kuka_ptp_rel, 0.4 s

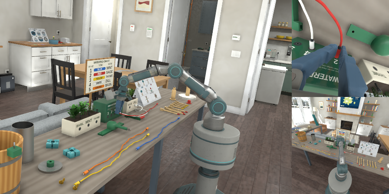R joints -26 51 63 -1 58 20, 694 313 81, 12 4 -99, -12 99 2, 10. Torso joints 57. Base. Camera -354 2008 743, 42 -87 -25, -88 -46 11

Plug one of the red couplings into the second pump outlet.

PTP_REL {A1 -0.61, A2 3.53, A3 -2.70, A4 -0.19, A5 0.65, A6 3.66}
GRIP(5.3)
